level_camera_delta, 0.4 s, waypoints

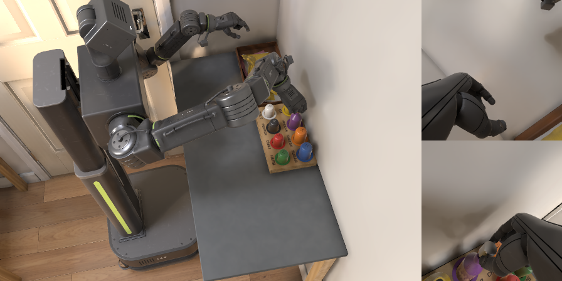R 221 1177 838, 17 98 12, 64 -1 -77, 8, tips 14 26 104, 13 55 105, 5 38 52, -8 36 47, -18 35 42. L 46 1115 1138, 61 79 11, -78 62 -14, 17, tips 12 -19 105, 13 -61 106, 5 -36 62, -8 -34 55, -18 -33 50. Base. Camera 1311, -5 85 52, 100 6 0

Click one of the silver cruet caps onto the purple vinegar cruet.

R501506502500500500492t502512497i502486496m500500501r500499500l500500500 L500500499500500500501t500500500i500499501m500500499r500500499l500500500 B500501500
